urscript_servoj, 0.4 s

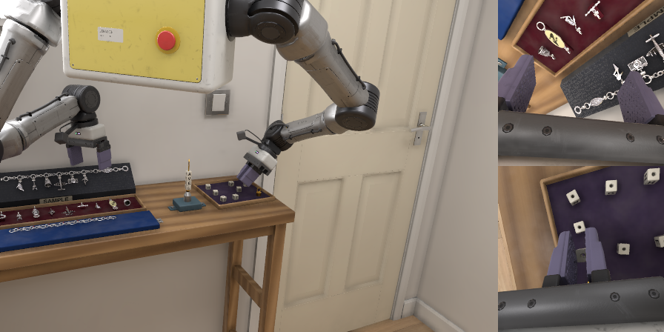R joints 49 36 -87 80 -77 63 -98, 418 -133 67, -39 51 -77, 79 62 0, 14. L joints -31 18 -1 139 22 -103 1, 202 257 133, 2 -11 -99, 28 96 -10, 94. Torso joints 586. Base. Camera -922 -379 567, 93 16 -32, 20 -98 8
servoj([0.8527, 0.6209, -1.5155, 1.4027, -1.3375, 1.0956, -1.7031]) # right
rq_move(218) # right
servoj([-0.5350, 0.3208, -0.0151, 2.4272, 0.3860, -1.8015, 0.0090]) # left
rq_move(0) # left
set_torso([0.586])
set_base([0.000, 0.000, 0.0000])

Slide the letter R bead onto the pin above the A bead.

servoj([0.9280, 0.6493, -1.5660, 1.7041, -1.4175, 1.0505, -1.4113]) # right
rq_move(229) # right
servoj([-0.5346, 0.3208, -0.0155, 2.4262, 0.3852, -1.8010, 0.0088]) # left
set_base([0.000, 0.000, -0.0003])
